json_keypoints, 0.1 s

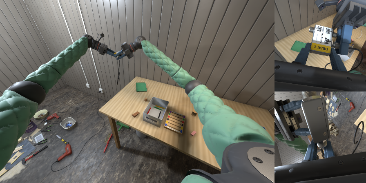R 919 -177 443, 21 85 -48, -11 -46 -88, 17. L 979 -174 447, -21 -85 -49, -97 24 0, 50. Camera 150 -37 686, 74 -30 -60, -37 -93 0
{"right": {"points": [893.6, -279.7, 500.1, 921.1, -168.8, 459.2, 916.8, -185.9, 426.6]}, "left": {"points": [1004.5, -72.4, 505.7, 945.2, -165.6, 447.3, 1012.7, -182.6, 447.3]}}

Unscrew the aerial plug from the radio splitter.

{"right": {"points": [897.1, -265.3, 514.5, 921.0, -168.6, 446.8, 917.9, -181.1, 431.0]}, "left": {"points": [1000.3, -83.7, 530.3, 949.0, -167.5, 455.3, 1007.0, -181.6, 455.1]}}
